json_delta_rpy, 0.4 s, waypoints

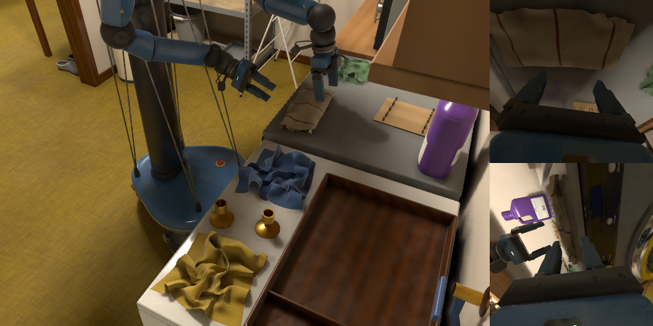R 408 -57 886, 94 -1 -35, -35 0 -94, 40. L 591 -27 931, 20 0 -98, 9 100 2, 90. Base. Camera 863 -1118 1610, -34 66 -67, 89 46 0

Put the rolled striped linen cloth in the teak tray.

{"right": {"position": {"x": 31.4, "y": 21.2, "z": -14.3}, "rotation": {"roll": -0.1, "pitch": -9.9, "yaw": 0.0}}, "left": {"position": {"x": 28.0, "y": -9.2, "z": -39.9}, "rotation": {"roll": -1.1, "pitch": 0.0, "yaw": 5.0}}, "base": {"forward": 0.2, "left": 0.0, "turn_left": 0.0}}
